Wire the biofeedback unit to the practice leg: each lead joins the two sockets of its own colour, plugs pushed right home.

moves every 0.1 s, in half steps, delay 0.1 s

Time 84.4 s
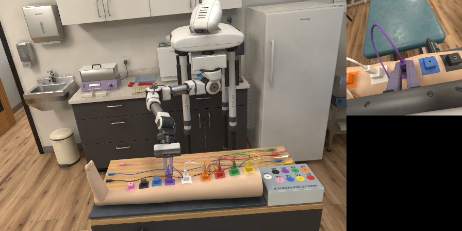C525 R479681490500564423400499499011e460640624

R498508501502500499500
R498498501501502497500
R498494501499502498500
R498492501
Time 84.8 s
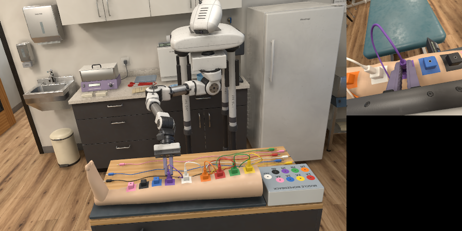C525 R479681490500564423400500500011e459640624

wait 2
R499498503
R499504503
R499506503
R498506501500500500514
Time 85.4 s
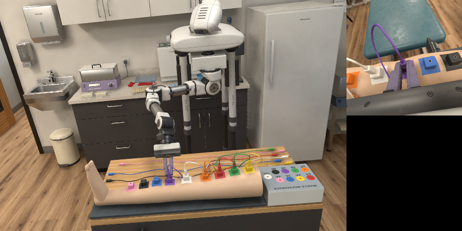C525 R479681490500563422400500500011e459641625

R498504501
R498502501
hold
hold
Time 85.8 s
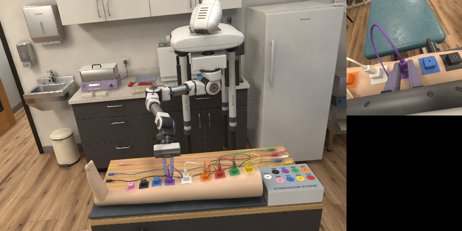C525 R478681490500563422400500500023e459641625

hold
R502496504
R502484517
R500468536501500502500
R492450562504498503500
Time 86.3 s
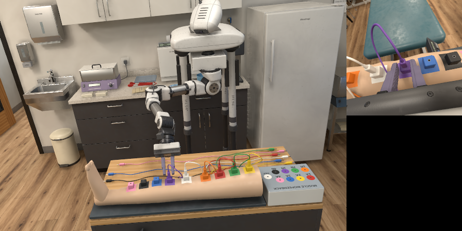C525 R479680492500563423400500500025e459640626

R485440583505492506500
R467446601514484515500
R451462609523476524500
R434482601533468531500
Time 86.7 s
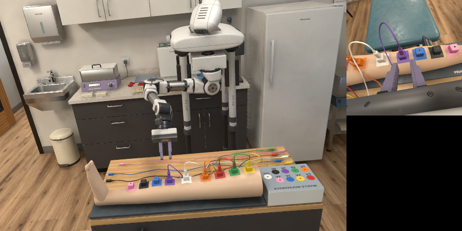C525 R475669508500567426400494495025e456632640

R421498585538464537500
R414514565540460541500
R411524550540460541500
R412530539542460540500
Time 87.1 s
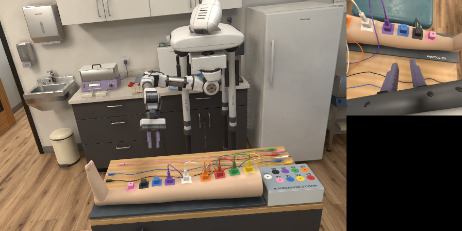C525 R460668525497583444409475468025e456624649

R413532531543462542500
R413534527541460542500
R412536525541460542500
R410536526540462541500
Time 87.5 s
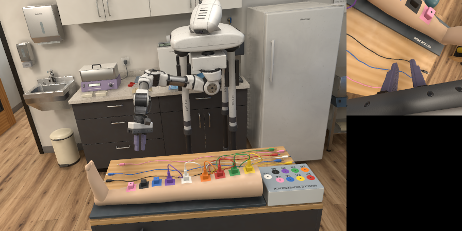C525 R442674533483593468431466436025e458621642

R412536525538462541500
R412536525538460541500
R414536524538460541500
R417542525537464540500
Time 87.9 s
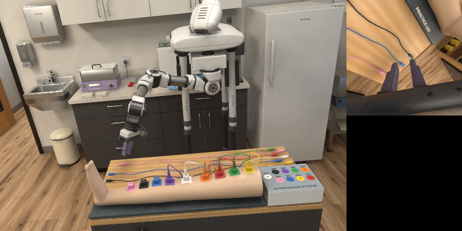C525 R426680538465593485458470414025e460620635

R421548525534468537500
R431560523529472532500
R442568522524476526500
R456574519518482518500
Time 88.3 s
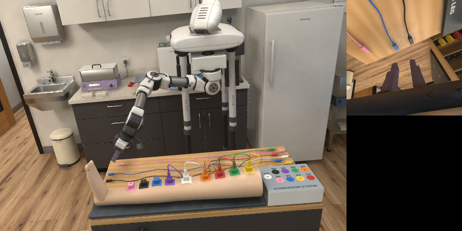C525 R407690543442581498489490401025e460622631

R469572518512488512500
R479556512506492508500
R488540508503496505500
R495520504
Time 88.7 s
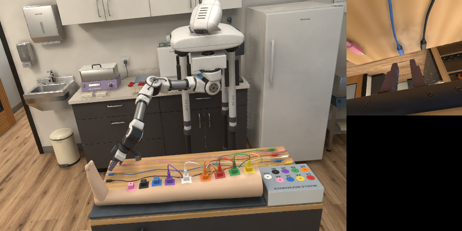C525 R400703547434575500499499400025e459629629

hold
hold
R498508501
R497518499
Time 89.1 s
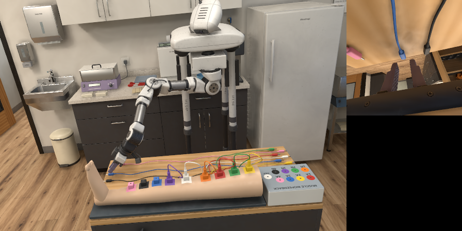C525 R399707547433574499500500400025e459630629

R497522499
R499518498
R500516500
R502516499
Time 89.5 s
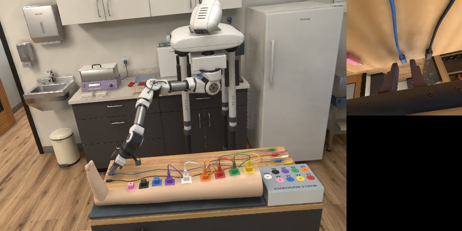C525 R398710547433574499500500400025e459632629

hold
hold
hold
R500500500500500500475
hold
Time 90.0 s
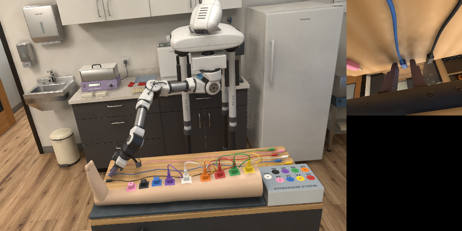C525 R399712547433574499500500400025e459634628

hold
hold
hold
hold
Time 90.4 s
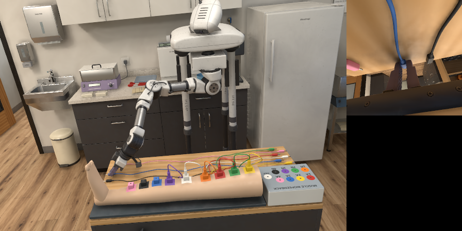C525 R399712547433574499500500400011e459634628

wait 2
R500478500496504495500
R500452500490510489500
R506420499482516482500
R516402497477522476500
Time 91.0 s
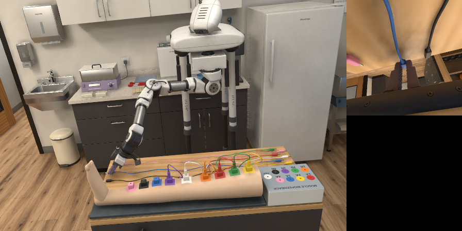C525 R399710547435576499498497400011e459631629

R535388490473530471500
R555386484470532466500
R570390479467534465500
R575396477466534463500
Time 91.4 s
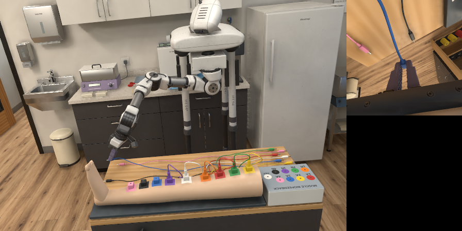C525 R404690546448586495479482404011e459622635

R580406468464536462500
R583418460463538460500
R585436450463540460500
R585454441463538460500
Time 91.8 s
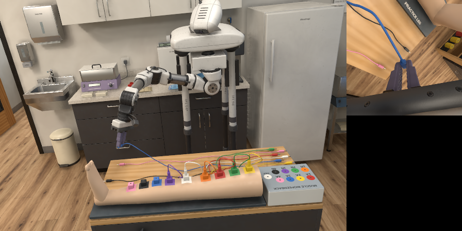C525 R422667539472594480447467422011e460616639

R585470432462538459500
R584482426462538459500
R585494418461540461500
R584502417461540461500
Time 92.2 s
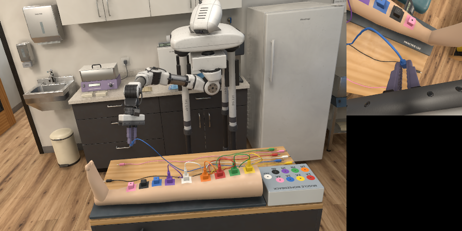C525 R439660525490591459419469450011e459617638

R583504415461540461500
R579508412463538460500e496538478
R569516408465534464500
R551526408469530468500
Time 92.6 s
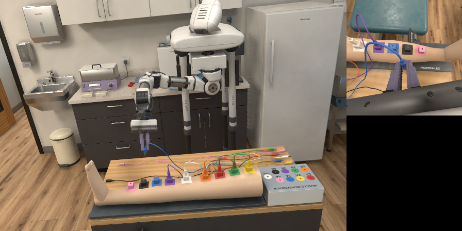C525 R456661508499578437403484482011e459623635

R528538422479522479500
R509546442488514488500
R498544468493506495500
R496536487
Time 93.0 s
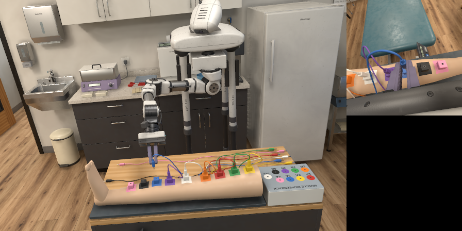C525 R464668491500567425400499499011e460631626

R498520496
hold
hold
hold
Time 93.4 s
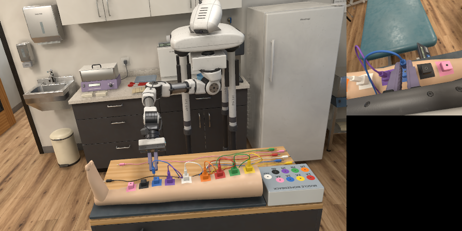C525 R464673490500565424400500499011e460634625

R504506505
R508512507499500498500
R505516506
R501518502
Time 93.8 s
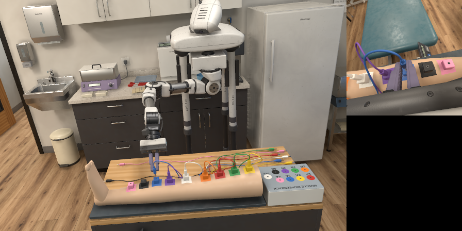C525 R464674490501565424400500499011e460634625

R500522500
R500522500
R500516500
hold
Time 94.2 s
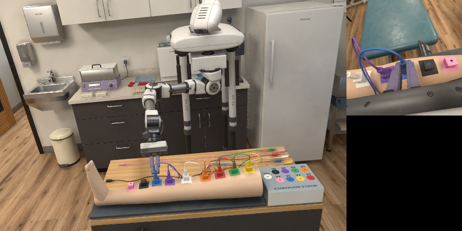C525 R465678491501564424400501499011e459636626

hold
hold
R499520498504500500500
R498534496507500501500
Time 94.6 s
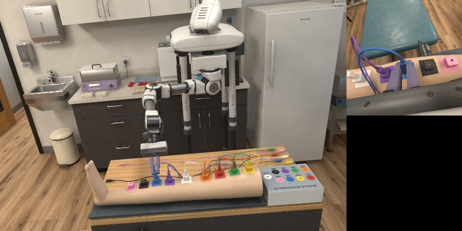C525 R465678491501564424400501499011e459636626

R498542496
R499550494507500501500
hold
hold
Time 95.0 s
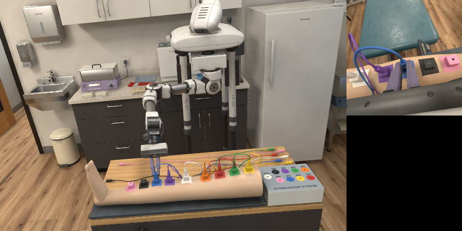C525 R465680490501565424400500499011e459637625

R498526496506502499500
R497510499502502499500
R498502501
R498498501499500498500
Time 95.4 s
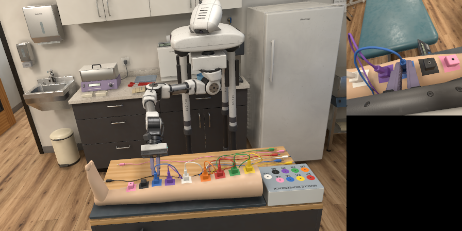C525 R465680490500565424400500499011e459637625

R498496501
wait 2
R498498501500500500514
R498500501
hold
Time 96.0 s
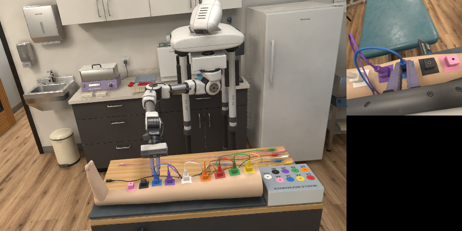C525 R465680490501565424400501499011e459637626

hold
hold
R502498504
R502486517
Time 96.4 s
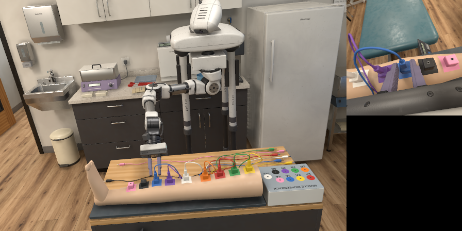C525 R464680491501565424400501499025e459637626

R499470534
R493452559502498504500
R487442578505494506500
R470446597513486514500
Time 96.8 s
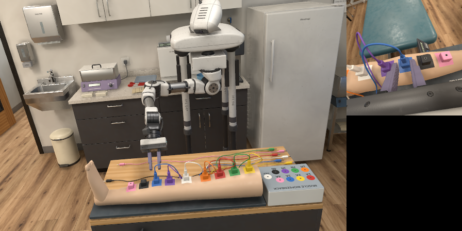C525 R464674497501565424400500499025e457633632

R453460603522478523500
R438480592531468532500
R431500574535462536500
R429514550539460539500
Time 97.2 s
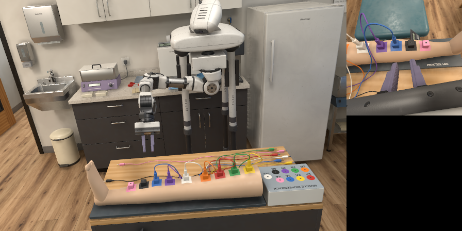C525 R457666515500573432401489488025e456626646

R430524534539460539500
R433528522540460541500
R433532517540462541500
R433534513540462541500
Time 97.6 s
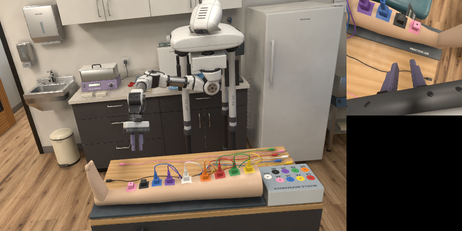C525 R441670526492590456417470452025e457622641

R434536510538462541500
R433536508538462541500
R435536507538462541500
R434538506539462539500
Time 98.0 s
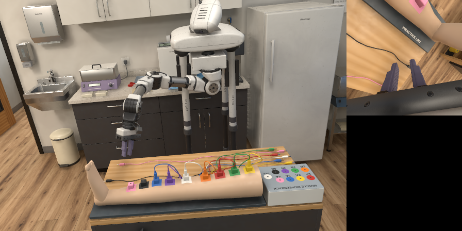C525 R427676528474594478444467424025e461621630

R434540506539462539500
R433548508537462540500
R435556512535462539500
R440564514530468534500
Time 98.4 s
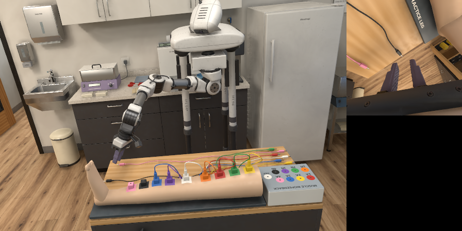C525 R413684530452588494475480405025e464623620

R446570513527474529500
R460574513519480522500
R470570512511486514500
R481556511506494508500
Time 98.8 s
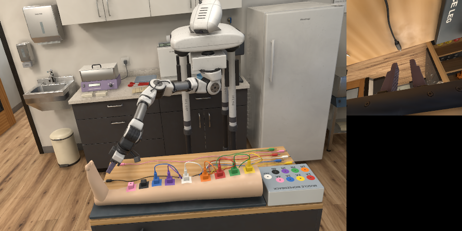C525 R402698532436577500497497400025e465630616

R487538506504498503500
R495520503
hold
hold
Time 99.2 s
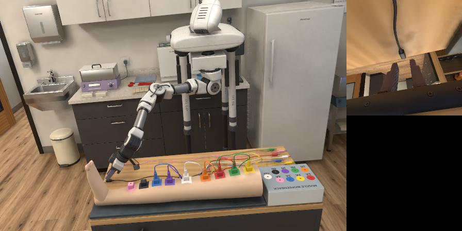C525 R399707534433575500500500400025e464635616

hold
R500510500500498500500
R497518499
R497522499
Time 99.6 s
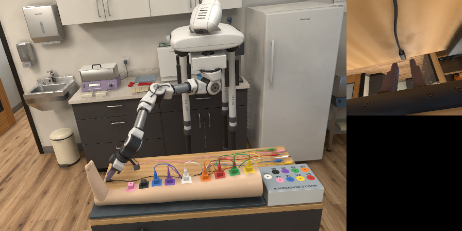C525 R399708534433575500501500400025e464635616

R499520498
R500516500
R498514501
hold
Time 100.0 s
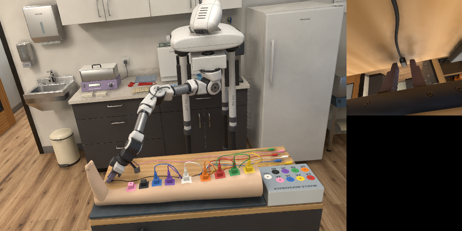C525 R398711534433575499501500400025e464637615

R500504500
hold
R501500502500500500475
hold
R500500500
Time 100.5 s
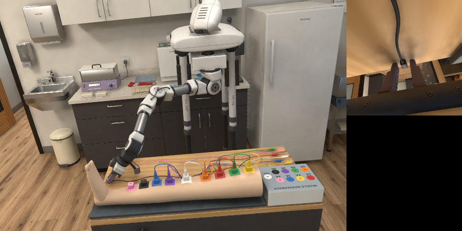C525 R398712534433575499501500400025e464638615

hold
hold
hold
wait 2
R500478500496504495500
